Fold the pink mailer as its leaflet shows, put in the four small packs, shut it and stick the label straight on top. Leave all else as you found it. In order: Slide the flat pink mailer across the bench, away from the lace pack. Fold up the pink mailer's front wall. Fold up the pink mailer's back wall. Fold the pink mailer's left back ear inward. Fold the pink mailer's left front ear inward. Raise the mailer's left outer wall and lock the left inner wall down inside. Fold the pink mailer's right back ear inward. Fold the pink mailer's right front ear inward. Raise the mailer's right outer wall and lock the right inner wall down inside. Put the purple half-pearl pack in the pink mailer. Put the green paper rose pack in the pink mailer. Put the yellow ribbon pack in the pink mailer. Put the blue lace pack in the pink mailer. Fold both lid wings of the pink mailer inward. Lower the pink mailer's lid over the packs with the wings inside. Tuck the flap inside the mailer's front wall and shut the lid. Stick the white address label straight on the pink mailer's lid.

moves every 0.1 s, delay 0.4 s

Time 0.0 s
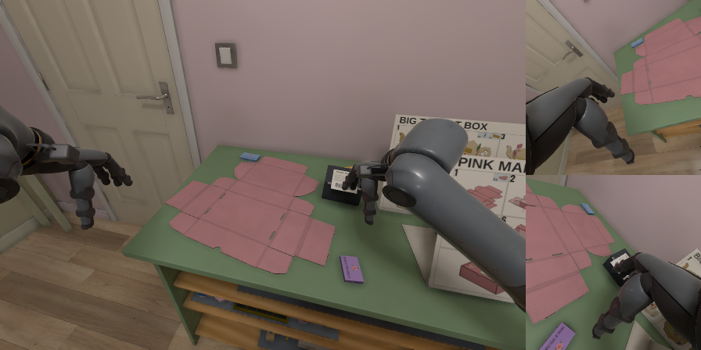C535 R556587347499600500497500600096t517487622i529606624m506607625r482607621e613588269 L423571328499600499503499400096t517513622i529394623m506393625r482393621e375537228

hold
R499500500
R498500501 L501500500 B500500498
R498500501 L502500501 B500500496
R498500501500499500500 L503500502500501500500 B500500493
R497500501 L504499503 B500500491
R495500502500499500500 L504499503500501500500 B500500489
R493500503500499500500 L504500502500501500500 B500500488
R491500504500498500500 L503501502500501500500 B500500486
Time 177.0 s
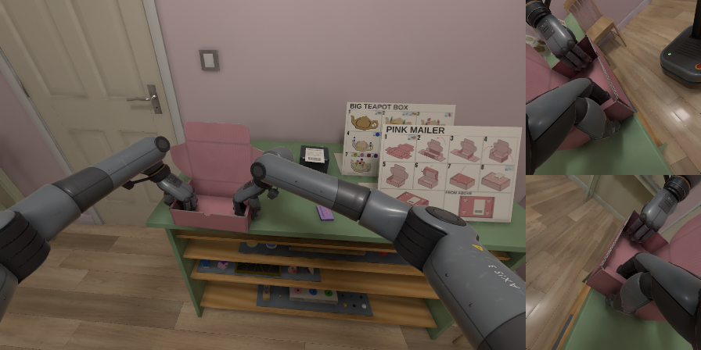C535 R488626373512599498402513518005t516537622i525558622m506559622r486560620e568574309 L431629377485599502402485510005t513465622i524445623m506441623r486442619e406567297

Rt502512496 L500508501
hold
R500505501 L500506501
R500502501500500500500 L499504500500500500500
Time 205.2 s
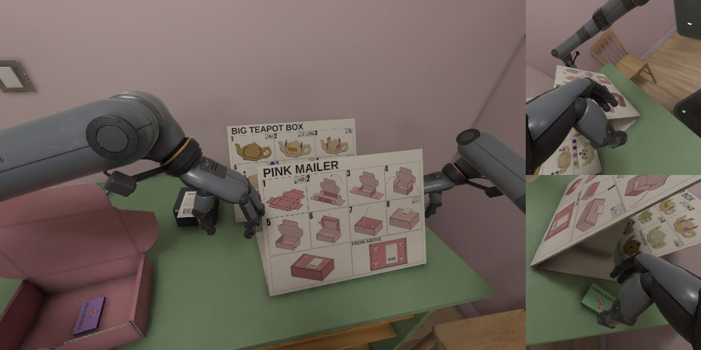C535 R611617370499600500404499529068t517504623i527589624m506589625r484589621e612566282 L484577316500600499400500498050t517486623i527420625m506419624r484420621e385545274

R500507500t500504500i500495500m500495500r500495500
Rt500504500i500495500m500495500r500495500
Rt500504500i500496500m500495500r500495500
Rt500499500i500501500m500495500r500495500
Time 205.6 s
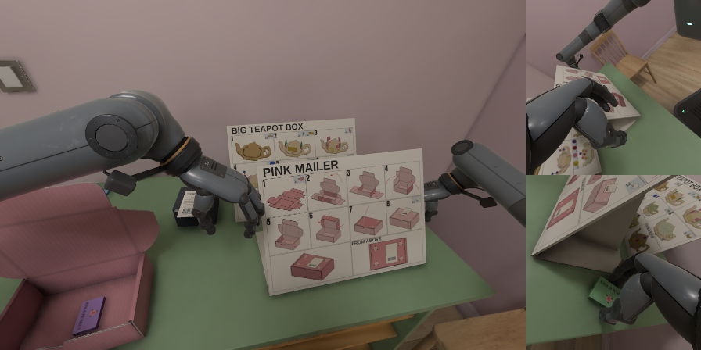C535 R612625370499600500405499530053t517512623i527581624m506582625r484582621e611568283 L484576316500600499400500498050t517486623i527420625m506419624r484420621e384545274

Rt501500500i500501500m500499500r500495500
Rt500505500i500498500r500499500
Rt500510499i500495499m500499499r500499500
Rt500512499i500494499m500498499r500498500
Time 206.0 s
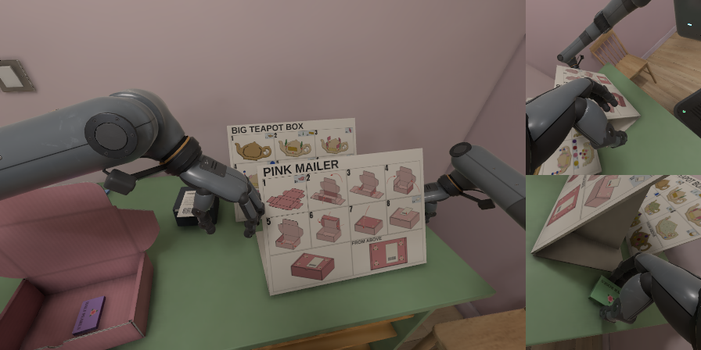C535 R612626370499600500405499530046t517514624i526576625m506577625r485577621e611568283 L484576316500600499400500498050t517486623i527420625m506419624r484420621e385545274

R500492500m500497499r500497499
R501478499i500494500m500496500
R505468495501504500500
R512465489500510500500t501511499r500498500
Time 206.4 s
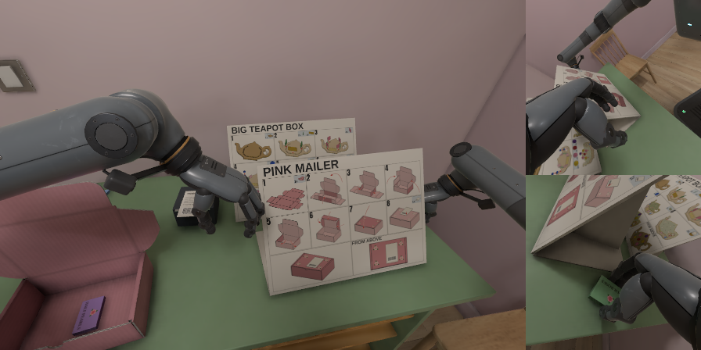C535 R612626370499600500405499530045t517515623i526576624m506576624r485576621e611568283 L484576316500600499400500498050t517486623i527420625m506419624r484420621e385545274

R518467483500514500500m500497499
R521470478500517500500
R518474474500518500500
R512478471500518500500
